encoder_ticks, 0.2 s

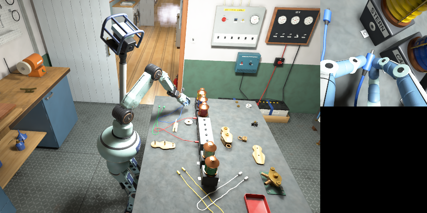R joints -50 40 101 66 -20 31, 477 482 86, 63 34 -70, 55 -83 9, 6, tips 0 -22 145, 7 1 147, -3 2 146. Torso joints 309. Base. Camera 352 -1206 1196, -7 82 -57, 100 9 1
1478,2507,3194,2801,1821,2395,6,0,-22,145,7,1,147,-3,2,146,309,0,0,2048

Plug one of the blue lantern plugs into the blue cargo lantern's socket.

1453,2512,3180,3026,1743,2309,18,0,-4,137,-21,-12,126,20,-12,126,309,0,0,2048
